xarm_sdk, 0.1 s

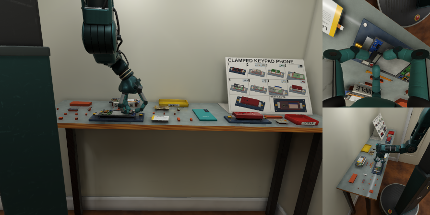R 300 194 25, 0 -1 -100, -77 64 -1, 33, tips 0 -25 136, 21 12 136, -21 12 136. Base. Camera -163 -530 296, 64 72 -28, 75 -66 3
arm.set_servo_cartesian([299.8, 194.0, 24.7, -179.7, -0.4, -129.5])
arm.set_gripper_position(190)
arm.move_thumb(0.0, -24.9, 136.2)
arm.move_index(21.4, 12.4, 136.2)
arm.move_middle(-21.5, 12.4, 136.5)
base.move(0.0, 0.0, 0.0)

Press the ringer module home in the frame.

arm.set_servo_cartesian([299.8, 194.0, 30.1, -179.7, -0.4, -129.5])
arm.set_gripper_position(186)
arm.move_thumb(0.0, -23.5, 136.2)
arm.move_index(20.4, 12.0, 136.2)
arm.move_middle(-20.5, 12.0, 136.4)
